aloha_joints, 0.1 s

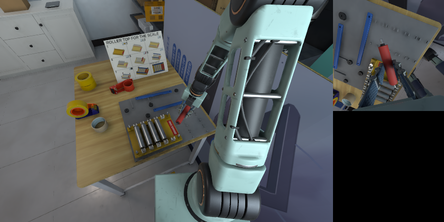R joints 8 27 1 125 24 27 7, 432 8 116, 6 19 -98, -56 -81 -19, 29. Torso joints 327. Camera -7 131 735, 59 -3 -80, -6 -100 0
[0.135, 0.478, 0.024, 2.187, 0.414, 0.468, 0.115, 0.21, 0.327]

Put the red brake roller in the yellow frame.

[0.340, 0.506, 0.251, 2.207, 0.454, 0.491, -0.310, 0.15, 0.327]
